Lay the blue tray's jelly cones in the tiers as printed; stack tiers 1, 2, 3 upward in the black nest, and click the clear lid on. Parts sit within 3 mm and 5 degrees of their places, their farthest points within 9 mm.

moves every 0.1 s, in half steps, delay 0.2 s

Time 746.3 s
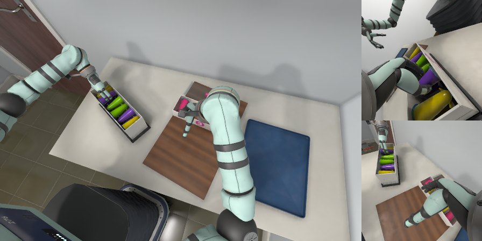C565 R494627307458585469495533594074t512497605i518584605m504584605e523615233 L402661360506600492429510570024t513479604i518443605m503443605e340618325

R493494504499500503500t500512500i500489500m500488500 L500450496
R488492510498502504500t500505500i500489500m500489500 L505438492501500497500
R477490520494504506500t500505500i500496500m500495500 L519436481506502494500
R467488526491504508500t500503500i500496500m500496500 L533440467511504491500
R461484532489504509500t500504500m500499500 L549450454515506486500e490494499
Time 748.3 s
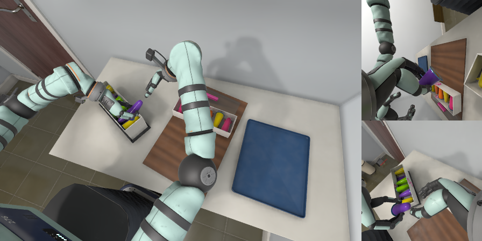C565 R465617334433560456494555584039t513514604i518565606m504565605e501602263 L448629323550580533445499584024t513479604i518443605m503443605e350621325

hold
R495500492t500505500i500495500m500495500
R488504489
R479510482500502500500t500505500e501526494
R472518478i500497500m500499500
R466522477t500507499i500495499m500498499
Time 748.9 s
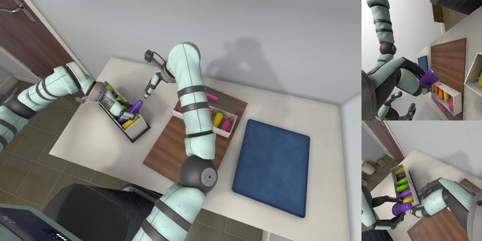C565 R463618333433560456495554584031t513517605i518560606m504561605e502605262 L448629323550580533445499584024t513479604i518443605m503443605e350621325

R467522478503500501500t500501500i500498500m500499500
R476518482i500501500
R484512486
R490504492
R494500494
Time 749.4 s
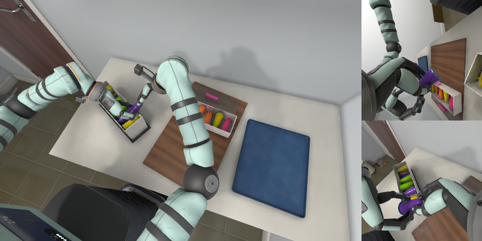C565 R455624328433561458495553584026t513520604i518558605m504559605e504612259 L448629323550580533445499584024t513479604i518443605m503443605e350621325

hold
hold
hold
R499498498t500505500i500494500m500495500
R498500497
Rt500505500i500494500m500495500
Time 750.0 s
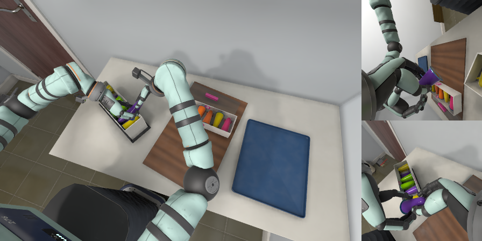C565 R454625327433560458495554584025t513520604i518558606m504558605e504612259 L448629323550580533445499584024t513479604i518443605m503443605e350621325

Rt500499500i500494500m499500500
Rt500504499i500497499m500499499
Rt501509498i500495498m500497499
Rt501508498i499497498m500498499
Ri499496498m500498499
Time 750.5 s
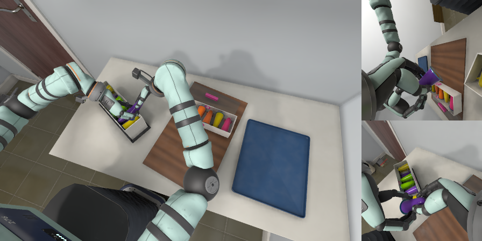C565 R454625327433561458495554584018t513523604i518553606m503555605e504612258 L448629323550580533445499584024t513479604i518443605m503443605e350621325

Rt500507498i499495498m500497499
hold
Rt501507498
Ri500495499
hold
Lt502487497i499509498m501504500
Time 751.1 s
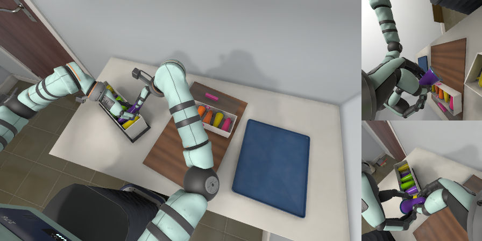C565 R454625327433560458495554584018t513524604i517553605m503555605e504612258 L448629323550580533445499584024t513479604i518443605m503443605e350621325

hold
hold
hold
hold
hold
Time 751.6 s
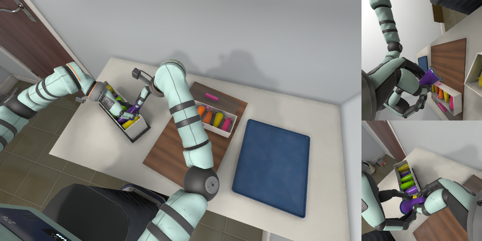C565 R454625327433560458495554584018t513524604i518554605m503555605e504612258 L448629323550580533445499584024t513479604i518443605m504443606e350621325

hold
R501496497 L498496497t501493498i500504499m500502499
R501494497 Lt500501500i500501500m500501500
L499496498i500499500m500499500
Lt500501500i500498500m500498500
R499496498 Lt500501500i500497500m500497500
Lt501503500i500497500m500497500
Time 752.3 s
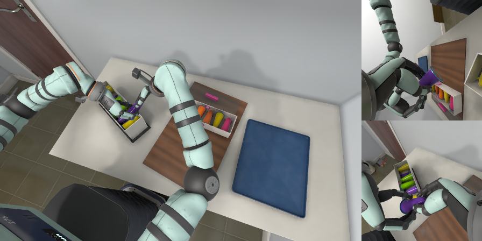C565 R454625327433561458495554584018t513524604i518554605m503555605e504612258 L448629323550580533445499584027t513481605i518441606m504442606e350621325

Lt500505500i500495500m500494500
L500496496
L497492495
L494486494m500499499
L486476490
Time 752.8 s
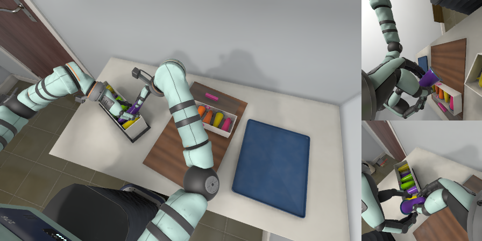C565 R454625327433561458495554584018t513524604i518554605m503555605e504612259 L448628323550580533445499584038t513486604i518436606m504435606e350621325

L480466484
L480468484
L482476488
L490484492
L497490495
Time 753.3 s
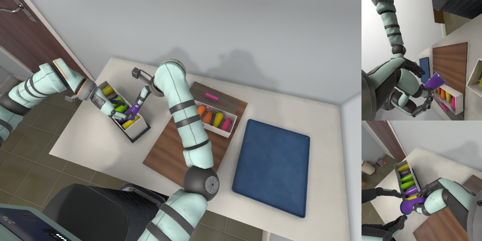C565 R454625327433561458495554584018t513524604i518554605m503555605e504612259 L444622320550580533445499584038t513486604i518435606m504435605e347617326

hold
hold
R509498492501500497500 L497500502501498502500t500497500i500503500m500502500
R522498486502500496500 L490502506500498504500t500496500m500501500
R544498476506498491500 L484506515501496509500t500498500i500502500m500502500
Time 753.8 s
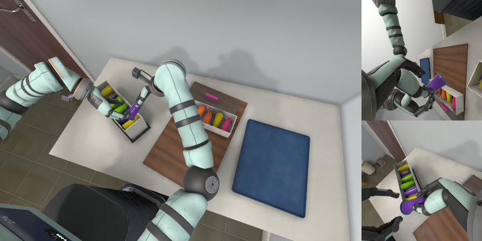C565 R455625327433561458496554584018t513524604i518554605m503555605e505612258 L443621320549580534445499583037t513486604i518436606m504436605e346616327

R562500467509498487500 L479510523501496513500t500496500i500503500
R579500461512498485500 L472514530501494516500t500501500i500500499
R591502456512496482500 L468518535502492518500t500501500i500499500
R594502454512496482500e539506446 L466520536503492519500t500501500i500499500e488488500
R593502452514496481500e534508445 L464518537504492521500e491488501
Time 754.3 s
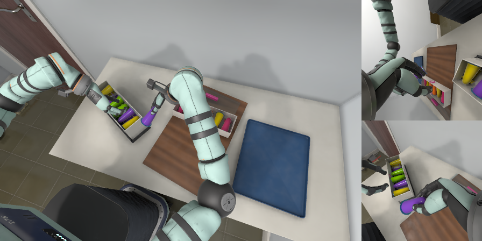C565 R474626318442572463500546589018t513524604i518553605m503555605e515612247 L436625327537585536441491581033t513483605i518438605m504438605e342612327

R593504452513496480500e533506443 L464518537504492521500
R593504452511496481500e529504446 L466520539501492521500
R594502454511496481500e526504445 L466520539501492521500
R594502454513496480500e522506445 L466518539504492521500
R593504452514494481500 L464518537503492519500
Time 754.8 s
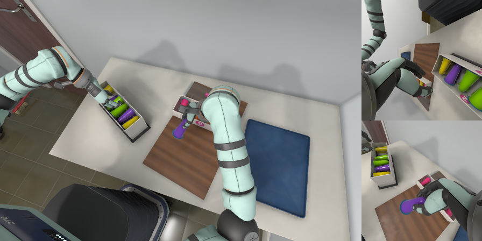C565 R501628306457586471504534594018t513524604i518553605m503555605e525614230 L426632339517590540439478576033t513483605i518438605m504438605e339608328

R593504452512496482500 L464518537503492519500
R591502453511496481500 L464520537501492521500
R592502455513496480500e505512456 L464520537501492521500
R592504455513496480500e500518460 L464520540504492521500
R591506453513496480500e501516461 L464520540504492521500
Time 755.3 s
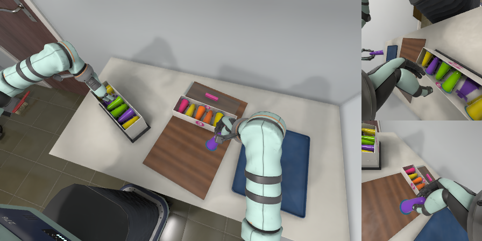C565 R528630294474595482505520598018t513524604i518553605m503555605e529616214 L416638350497591542439465571033t513483605i518438605m504438605e338605328

R593506452514496481500e501516464 L464520537503492519500
R591504453512498482500e499516472 L464520537503492519500
R588506455511498481500e496516479 L466518539503492519500
R581510460511496481500 L466520539503492519500
R563522469510498486500 L464520537503494519500
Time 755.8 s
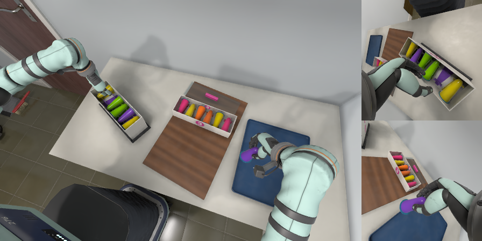C565 R554633282492599494505506600018t513524604i518553605m503555605e529621203 L406644361476587543442452565033t513483605i518438605m504438605e340603328

R543534477506500491500 L467520533503494519500
R523546488503500493500 L474516526503494515500
R508556495 L481512519501496509500
R501560497 L489512509500498504500
R496560498 L494510502
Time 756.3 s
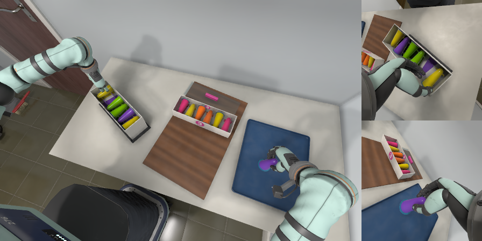C565 R566644277500600500504500600018t513524604i518553605m503555605e526628200 L398650370461582543446442562033t513483605i518438605m504438605e343603329

R496554498e481534507 L497506499
R497546499 L499504498
R497530499 L497502499
R497516499 L497500499
R497506499
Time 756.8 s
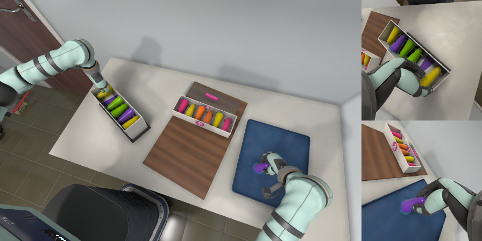C565 R566659276500600500504500600018t513524604i518553605m503555605e522635200 L398652370460581543447442561033t513483605i518438605m504438605e344605329

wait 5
R497494499 L497498499
hold
L496498498
hold
hold
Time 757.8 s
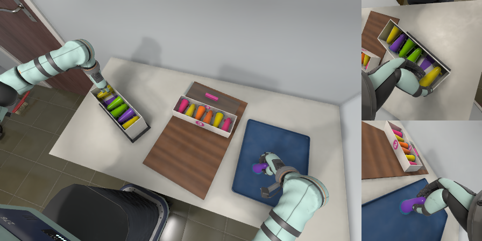C565 R566660277500600499504501600018t513524604i518553605m503555605e522636201 L398652370460581543447442561033t513483605i518438605m504438605e344605329

R497498499 L499500498
R496502500 L501504494
R496508500501498497500 L505510490501500502500
R496514498 L507516486
R494518499501500497500 L509520487
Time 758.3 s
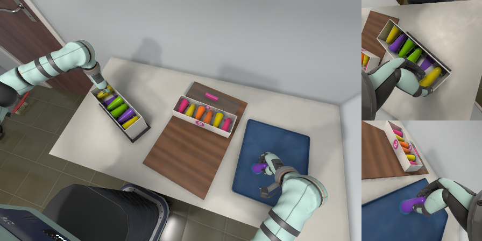C565 R566661277501600500503500600018t513524604i518553605m503555605e521636201 L399654369460581543447441561033t513483605i518438605m504438605e344606329

R496522500 L505524492
R496522500498500497500 L498524497
R496522500 L494522502
R496520500501500497500 L492520505
R497516499 L490516506
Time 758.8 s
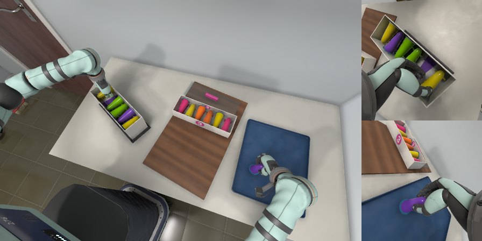C565 R565668277503600499503501600018t513524604i518553605m503555605e519640201 L400661368460581543447441561033t513483605i518438605m504438605e345609328

R496512498 L492514505
R496510498 L492510505
R497506499 L492506503
L496502500
L497500499
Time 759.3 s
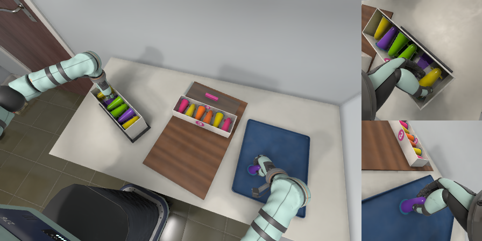C565 R565672277503600499503501600018t513524604i518553605m503555605e518641200 L398665370460581543447441561033t513483605i518438605m504438605e345612327

R499496498 L497498499
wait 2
R497498499t501505499i500496499m500498499
R497500499t500502500i500499500m500499500
Rt500499500i500501500m500501500
Rt500499500i500501500m500502500
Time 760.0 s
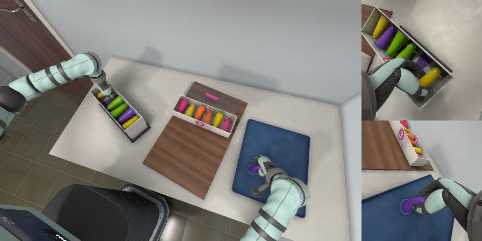C565 R565673277503600499503501600018t514524604i518554605m503555605e518642201 L398665370460581543447441561033t513483605i518438605m504438605e345612327

Rt500498500i500502500m500502500
Rt500498500i500503500m500503500
Rt500494500i500507500m500506500
Rt500493500i500508500m500507500
Ri500507500
R497494499t499496500
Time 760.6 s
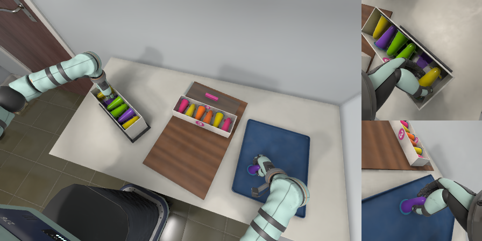C565 R565673277503600499503501600028t513519604i518559605m503560605e518642201 L398665370460581543447441561033t513483605i518438605m504438605e345612327

R497486499
R499476498
R499462498t500499500
R496450498
R497452499
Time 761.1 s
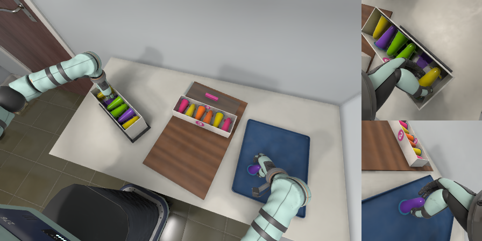C565 R565670277503600499503501600038t513514604i518565605m503564605e519640200 L398665370460581543447441561033t513483605i518438605m504438605e345612327

R497462499
R497474499e504494509
R497486499
hold
hold
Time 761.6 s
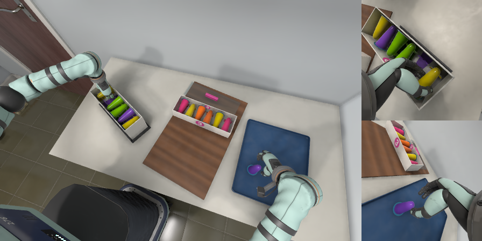C565 R565661277503600499503501600038t513514604i518565605m503564605e521637200 L398665370460581543447441561033t513483605i518438605m504438605e345612327

hold
Lt500495500i500505500m500504500
L497498499
Lt500495500i500505500m500504500
Lt499500500i500504500m500504500
Lt500496499i500502499m500501500
Lt501491498i500505499
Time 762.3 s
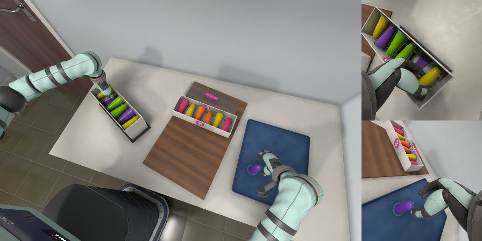C565 R565661277503600499503501600038t513514604i518565605m503564605e521637200 L398665370460581543447441561026t513480605i518443606m504441605e345612327

Lt501486497i500506498m500502499
Li500507498
Li500508498m500504499
L496496498
L496492498
L496490498i499508498
L497488495
